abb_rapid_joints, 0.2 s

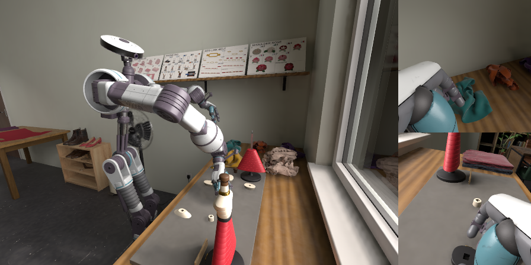R joints 96 31 -128 95 -114 92 16, 643 -294 839, 34 -19 -92, -43 -90 3, 30, tips 24 23 135, 24 94 137, 8 54 93. L joints 91 55 -86 133 47 -115 153, 572 244 1123, 38 -9 -92, -24 -97 0, 43, tips 22 -14 153, 22 -101 155, 9 -54 93. Torso joints 554. Base. Camera 639 -1113 1378, -14 96 -25, 99 14 -4
T_ROB_R: MoveAbsJ [96.4,31.2,-128.1,94.5,-114.1,92.1,16.1], vmax, fine, tool0;
T_ROB_R: g_MoveTo 30.4;
T_ROB_R: Set_thumb [23.7,23.1,135.0];
T_ROB_R: Set_index [24.2,93.6,136.6];
T_ROB_R: Set_middle [8.5,54.4,92.9];
T_ROB_L: MoveAbsJ [90.7,54.8,-86.5,133.3,46.6,-114.7,153.5], vmax, fine, tool0;
T_ROB_L: g_MoveTo 43.2;
T_ROB_L: Set_thumb [21.7,-14.2,153.2];
T_ROB_L: Set_index [21.6,-101.4,154.6];
T_ROB_L: Set_middle [8.5,-54.4,92.7];
Set_torso [554.2];
Set_base [0.0,0.0,0.0];

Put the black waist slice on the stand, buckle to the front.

T_ROB_R: MoveAbsJ [94.9,30.4,-128.2,92.9,-114.7,91.2,16.2], vmax, fine, tool0;
T_ROB_R: g_MoveTo 30.9;
T_ROB_R: Set_thumb [23.7,22.6,134.5];
T_ROB_R: Set_index [24.3,93.0,136.5];
T_ROB_R: Set_middle [8.9,54.4,93.2];
T_ROB_L: g_MoveTo 42.8;
T_ROB_L: Set_thumb [21.6,-14.3,153.2];
T_ROB_L: Set_index [21.5,-101.1,154.6];
T_ROB_L: Set_middle [8.5,-54.6,92.3];
Set_base [-0.1,0.0,0.0];
